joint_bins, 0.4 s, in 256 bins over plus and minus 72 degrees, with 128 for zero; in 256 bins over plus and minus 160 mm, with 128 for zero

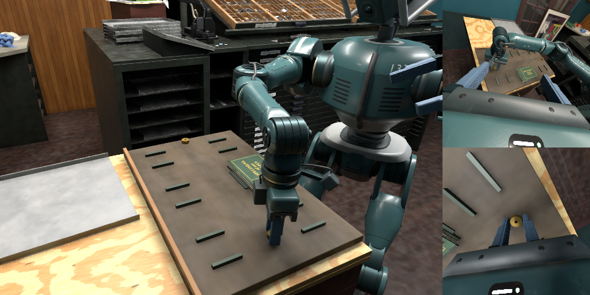R joints 92 5 -92 49 -87 90 -81, 593 -46 62, 1 0 -100, 83 56 1, 28. L joints 68 45 -25 116 -82 76 8, 439 106 336, 37 -83 -42, -88 -45 13, 110. Torso joints 254. Base. Camera 1039 117 490, -74 -48 -47, -55 84 2

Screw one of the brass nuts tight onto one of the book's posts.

128 128 128 128 128 128 127 40 128 128 128 128 128 128 128 255 128 128 128 128
